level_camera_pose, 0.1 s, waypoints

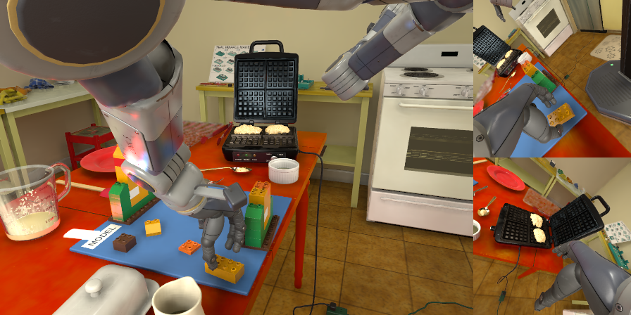R 355 174 1101, 0 100 0, -78 0 62, 96, tips 15 -12 123, 21 106 124, 4 106 125, -13 107 122, -28 104 102. L -32 361 487, 0 100 -1, -53 0 -85, 44, tips 15 -17 124, 24 -76 126, 7 -76 125, -10 -40 66, -21 -39 60. Base. Camera 414, -1 35 94, 100 2 0
R589544525500600500422500562096t500500500i500500500m500500500r500500500l500500500 L492590372500600499447500415044t500500500i500500500m500500500r500500500l500500500 B500500500

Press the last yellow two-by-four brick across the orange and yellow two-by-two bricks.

R589544525500600500421500562096 L492591372500600500448500414044t500501500m500499500
